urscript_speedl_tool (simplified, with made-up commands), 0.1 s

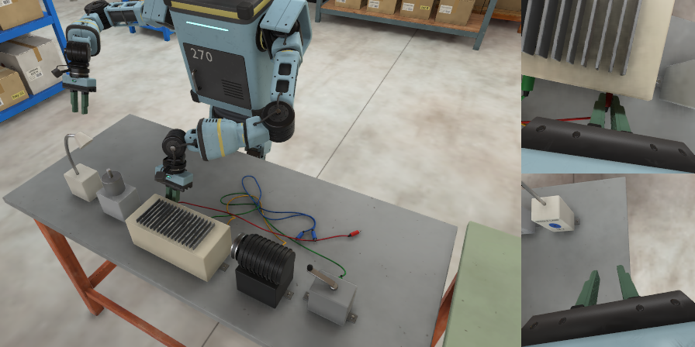R -684 733 1214, -14 91 -39, -94 0 34, 32. L -292 853 834, -16 95 -28, -87 0 50, 10. Base. Camera 911, -1 66 75, 100 1 0

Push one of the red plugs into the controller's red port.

right: speedl(in_tool([0.000, 0.000, 0.000, 0.00, 0.00, 0.00]), a=5)
right: rq_move(180)
left: speedl(in_tool([0.017, -0.003, 0.012, 0.00, 0.00, 0.00]), a=5)
left: rq_move(254)
set_base([-0.004, 0.000, 0.01])
